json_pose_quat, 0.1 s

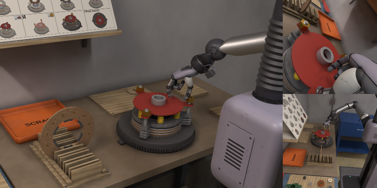R 503 -207 144, 1 0 -100, 79 62 0, 23, tips 12 16 104, 13 69 105, 5 36 62, -9 33 56. Base. Camera -341 631 676, 71 -57 -41, -60 -80 8
{"arm": {"position": [0.503, -0.207, 0.144], "rotation": [0.003, 0.437, 0.900, 0.001], "gripper": 0.023, "thumb": [0.012, 0.016, 0.104], "index": [0.013, 0.069, 0.105], "middle": [0.005, 0.036, 0.062], "ring": [-0.009, 0.033, 0.056]}, "base": [0.000, 0.000, 0.000]}

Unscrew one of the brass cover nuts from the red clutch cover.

{"arm": {"position": [0.489, -0.224, 0.144], "rotation": [0.002, 0.437, 0.899, 0.002], "gripper": 0.028, "thumb": [0.015, 0.012, 0.105], "index": [0.013, 0.068, 0.105]}}
